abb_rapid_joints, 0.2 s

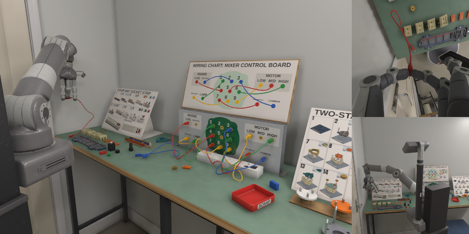R joints -28 51 22 43 -51 117 130, 597 419 237, -15 -2 -99, -59 -80 10, 5, tips 0 -16 158, 30 94 177, 0 12 160, -30 94 176. Torso joints 735. Base. Camera -404 -715 416, 90 39 -22, 39 -92 -1
MoveAbsJ [-28.1,51.2,21.7,42.6,-51.1,117.1,130.2], vmax, fine, tool0;
g_MoveTo 4.6;
Set_thumb [0.0,-15.6,157.6];
Set_index [30.3,94.4,176.7];
Set_middle [0.0,12.3,160.0];
Set_ring [-30.3,94.3,176.0];
Set_torso [735.2];
Set_base [0.0,0.0,0.0];

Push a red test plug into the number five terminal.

MoveAbsJ [-27.8,51.2,22.0,43.3,-50.9,116.1,130.8], vmax, fine, tool0;
g_MoveTo 0.0;
Set_thumb [0.0,-8.5,153.1];
Set_index [30.3,94.3,176.8];
Set_middle [0.0,1.0,153.5];
Set_ring [-30.3,94.2,175.9];
Set_torso [757.0];
